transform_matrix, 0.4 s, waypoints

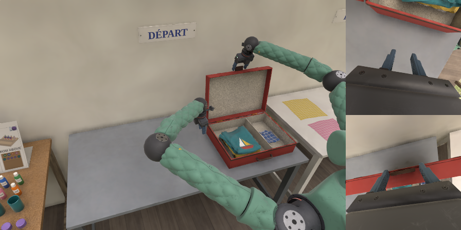R 1025 -238 450, 34 -4 -94, -11 -99 1, 80. L 819 142 183, -2 -18 -98, -100 10 0, 41. Base. Camera -130 785 1192, 71 -33 -62, -41 -91 1
right matrix: 0.935 -0.105 0.339 1.025 -0.097 -0.994 -0.042 -0.238 0.341 0.006 -0.940 0.450; gripper: 0.080
left matrix: -0.098 -0.995 -0.016 0.819 -0.979 0.099 -0.176 0.142 0.176 -0.002 -0.984 0.183; gripper: 0.041
base: 0.000 0.000 0.000

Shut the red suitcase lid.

right matrix: 0.934 -0.106 0.341 1.025 -0.097 -0.994 -0.042 -0.238 0.343 0.006 -0.939 0.450; gripper: 0.075
left matrix: -0.097 -0.995 -0.020 0.819 -0.979 0.099 -0.180 0.142 0.181 0.002 -0.984 0.182
